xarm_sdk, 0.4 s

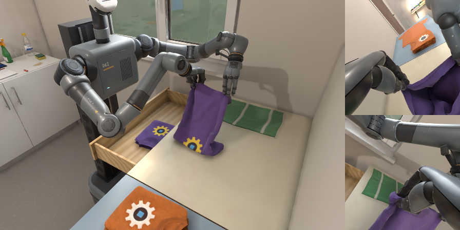R 452 183 413, 3 26 -97, 14 95 26, 0, tips 15 38 123, 24 49 125, 6 52 125, -13 47 121. L 606 195 420, 6 -16 -99, -33 93 -17, 0, tips 12 -44 123, 24 -48 124, 6 -54 126, -13 -48 121. Base. Camera 957 -645 911, -51 65 -57, 80 61 -2
right.set_servo_cartesian([451.6, 183.4, 413.2, 164.8, -0.2, 171.5])
right.set_gripper_position(0)
right.move_thumb(14.5, 37.6, 123.4)
right.move_index(23.7, 49.5, 124.6)
right.move_middle(5.6, 51.6, 124.8)
right.move_ring(-12.6, 47.4, 120.6)
left.set_servo_cartesian([606.0, 195.1, 420.3, -170.1, 0.5, -160.4])
left.set_gripper_position(0)
left.move_thumb(12.3, -43.7, 123.5)
left.move_index(23.6, -48.2, 124.2)
left.move_middle(5.6, -53.8, 125.8)
left.move_ring(-12.6, -47.8, 121.2)
base.move(0.0, 0.0, 0.0)

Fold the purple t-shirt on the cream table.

right.set_servo_cartesian([460.9, 205.9, 467.1, 158.5, -0.6, 168.2])
right.move_thumb(22.8, 77.3, 101.5)
right.move_index(21.5, 24.8, 111.0)
right.move_middle(5.6, 39.3, 117.7)
right.move_ring(-12.7, 47.2, 120.5)
left.set_servo_cartesian([615.4, 219.0, 476.9, -164.5, 0.5, -157.2])
left.set_gripper_position(3)
left.move_thumb(22.8, -83.8, 100.1)
left.move_index(21.8, -25.6, 111.9)
left.move_middle(5.6, -39.3, 118.2)
left.move_ring(-13.2, -48.1, 121.2)
